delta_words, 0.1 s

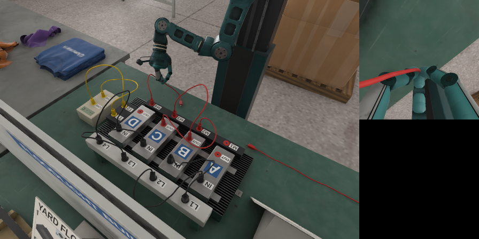R -60 671 866, 10 99 5, 37 -8 93, 0, tips 0 -8 154, 7 4 154, -4 2 153. Base. Camera 769, 2 74 67, 100 -3 0

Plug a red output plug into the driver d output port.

R left 6 down 12 away 2 tipaway 3 ccw 5 tipright 1t500512494i485491491m512493492 B500500500
